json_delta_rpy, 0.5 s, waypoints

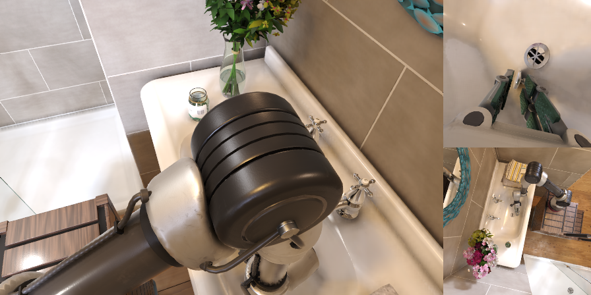R 680 74 744, -16 62 -77, 36 -69 -63, 25. Camera 516 -232 1522, 22 61 -76, 94 -33 1

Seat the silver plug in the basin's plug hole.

{"arm": {"position": {"x": -1.9, "y": 6.9, "z": -8.7}, "rotation": {"roll": 0.2, "pitch": -0.6, "yaw": 0.5}, "grip": 0.00}}
